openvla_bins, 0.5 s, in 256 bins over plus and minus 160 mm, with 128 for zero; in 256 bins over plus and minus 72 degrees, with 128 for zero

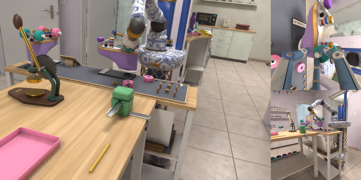R -44 -239 1193, -20 17 96, 69 -67 27, 27, tips 0 -25 146, 18 7 148, -16 12 147. Base. Camera 1246, 10 -92 -39

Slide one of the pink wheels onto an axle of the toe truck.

131 126 113 128 128 128 54 128 128 128 130 131 127 125 128 128 128 128 128
